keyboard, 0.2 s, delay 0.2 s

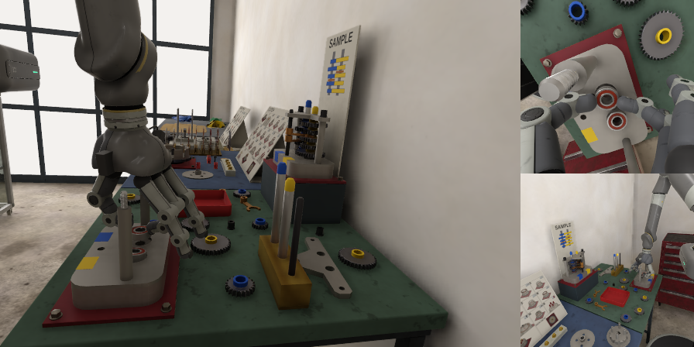R -185 236 483, 6 99 11, 97 -3 -22, 27, tips 0 -27 158, 30 96 176, 0 24 160, -30 96 176. Base. Camera 300, 2 25 97, 100 -8 0

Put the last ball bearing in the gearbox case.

> f2 w1 x14
